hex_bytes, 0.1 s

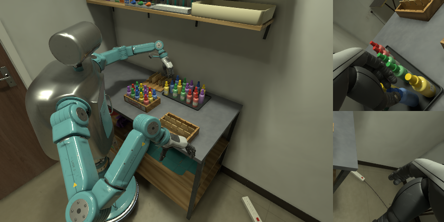R 44 564 425, 0 100 0, 98 0 18, 96, tips 15 -12 123, 21 106 124, 4 106 125. L 20 607 1183, 4 100 2, -67 1 74, 15, tips 15 -32 124, 24 -62 125, 7 -63 125. Base. Camera 752, 1 62 78, 100 -1 0

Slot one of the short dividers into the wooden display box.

8008008008008008000008008008008008008008008008007198F485D7FE82C73CD71800800800800800800800800800800800800
